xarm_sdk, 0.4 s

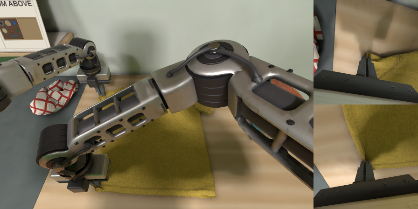R 245 168 814, 1 0 -100, 4 -100 0, 3. L 595 234 815, 7 0 -100, 3 -100 1, 4. Base. Head 0 48. Camera 118 -1 1268, 67 0 -74, 0 -100 0
right.set_servo_cartesian([244.8, 167.6, 814.2, -179.9, -0.5, 2.1])
right.set_gripper_position(25)
left.set_servo_cartesian([594.6, 233.9, 814.6, 179.7, -3.7, 1.9])
left.set_gripper_position(28)
base.move(0.0, 0.0, 0.0)
head.move(-0.1, 47.9)

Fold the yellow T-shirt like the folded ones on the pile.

right.set_servo_cartesian([244.9, 166.3, 815.7, -178.7, 0.0, 2.1])
right.set_gripper_position(27)
left.set_servo_cartesian([593.4, 233.2, 821.6, 180.3, -4.5, 1.8])
base.move(0.1, 0.0, 0.0)
head.move(-0.1, 47.8)
